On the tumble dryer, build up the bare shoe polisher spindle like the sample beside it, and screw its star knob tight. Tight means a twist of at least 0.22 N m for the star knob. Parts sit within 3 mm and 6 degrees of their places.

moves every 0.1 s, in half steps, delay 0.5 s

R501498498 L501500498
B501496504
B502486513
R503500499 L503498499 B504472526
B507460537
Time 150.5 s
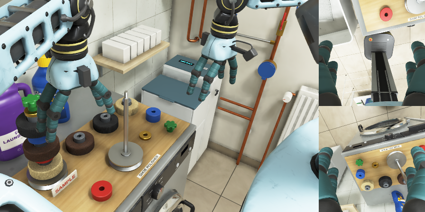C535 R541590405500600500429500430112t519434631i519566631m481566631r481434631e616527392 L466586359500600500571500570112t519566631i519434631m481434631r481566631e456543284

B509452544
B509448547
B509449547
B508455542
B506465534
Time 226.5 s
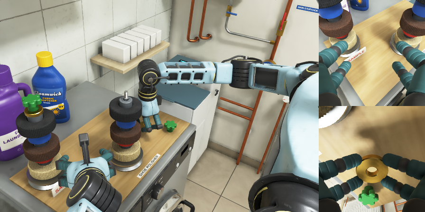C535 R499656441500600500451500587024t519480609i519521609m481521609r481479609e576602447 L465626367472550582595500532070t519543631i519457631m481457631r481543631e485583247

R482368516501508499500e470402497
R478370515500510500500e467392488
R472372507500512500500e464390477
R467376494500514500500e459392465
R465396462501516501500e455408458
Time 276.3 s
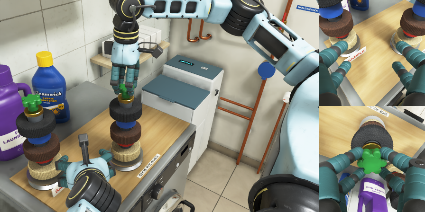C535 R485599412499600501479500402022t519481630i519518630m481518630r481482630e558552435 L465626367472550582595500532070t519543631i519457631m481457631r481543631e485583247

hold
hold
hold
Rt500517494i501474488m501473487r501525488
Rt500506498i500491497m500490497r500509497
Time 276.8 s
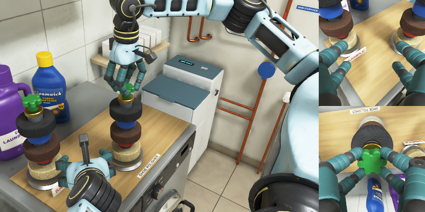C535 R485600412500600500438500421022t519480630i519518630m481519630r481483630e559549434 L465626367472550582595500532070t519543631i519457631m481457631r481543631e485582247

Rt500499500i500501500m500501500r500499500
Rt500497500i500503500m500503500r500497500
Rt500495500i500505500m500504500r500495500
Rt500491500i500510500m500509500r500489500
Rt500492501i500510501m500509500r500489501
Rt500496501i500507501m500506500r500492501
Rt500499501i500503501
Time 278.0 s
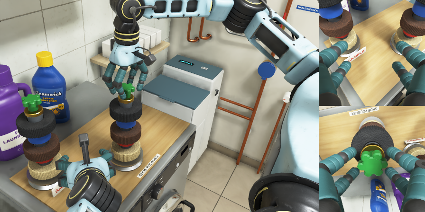C535 R485600412500600500435500424044t519470631i519530631m481530631r481470631e559549434 L465626367472550582595500532070t519543631i519457631m481457631r481543631e485582247

R509452503t500482500i500518500m500518500r500482500
R529432510
R552428518m500513500
R577444531
R590466538
R585486538
R569494532
R545498520500500497500
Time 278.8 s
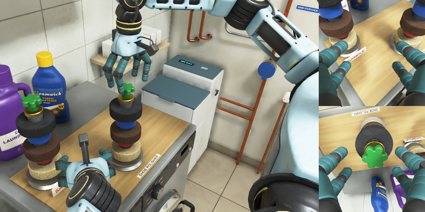C535 R487593413500600500435500424074t519455631i519544632m481544631r481456631e560547434 L465626367472550582595500532070t519543631i519457631m481457631r481543631e485582247

hold
hold
hold
hold
hold
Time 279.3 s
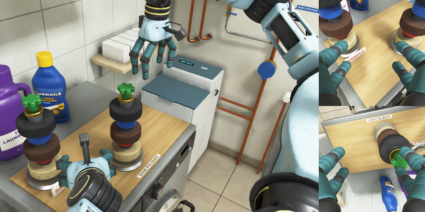C535 R503587420499600500435499424079t519452631i519548631m481548631r481452631e574545442 L465626367472550582595500532070t519543631i519457631m481457631r481543631e485582247

hold
hold
hold
hold
hold
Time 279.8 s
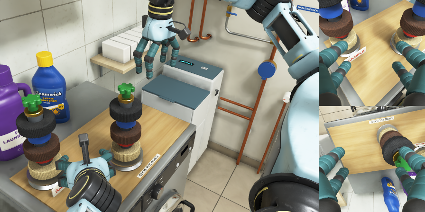C535 R504587421500600500435500424079t519452631i519548631m481548631r481452631e576545444 L465626367472550582595500532070t519543631i519457631m481457631r481543631e485582247

hold
hold
hold
hold
hold
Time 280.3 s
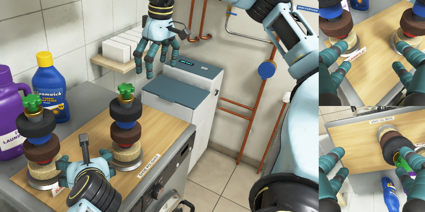C535 R505587421500600500435500424079t519452631i519548631m481548631r481452631e576545444 L465626367472550582595500532070t519543631i519457631m481457631r481543631e485582247

done
